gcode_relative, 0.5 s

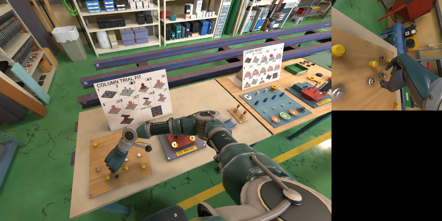R 416 136 891, 29 37 -88, -78 63 1, 20, tips 15 22 124, 15 71 125, 6 43 74, -10 40 66, -22 39 60. Base. Head -20 49. Camera 127 -29 1557, 61 -22 -76, -34 -94 0

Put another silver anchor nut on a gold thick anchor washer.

G91 G1 X0.0 Y-0.2 Z-9.9 A0.0 B0.0 C0.0 S17.4
M100 (thumb) -0.5 3.0 0.0
M100 (index) 0.1 -1.7 0.0
